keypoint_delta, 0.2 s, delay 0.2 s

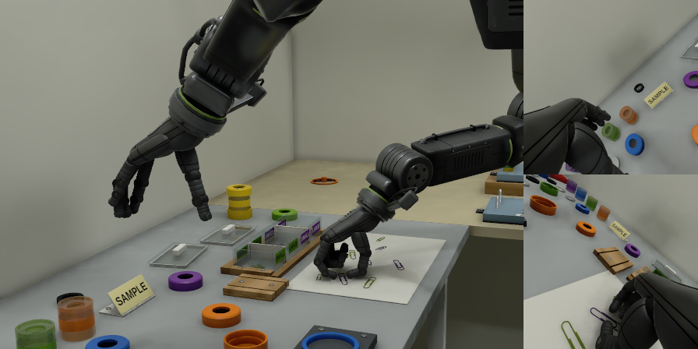R 115 386 1061, -4 98 -18, -100 -4 0, 5, tips 14 27 90, 15 53 92, 5 36 62, -8 34 55, -18 33 50. L -117 203 813, 0 100 0, 92 0 -39, 81, tips 13 10 103, 18 -89 104, 3 -90 105, -11 -90 102, -24 -88 86. Camera 385, -1 20 98, 100 3 0

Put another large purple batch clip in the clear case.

R500502500494500500505501500t500504500i500495499m500500500r500500499l500500499 L500500500500500500500500500
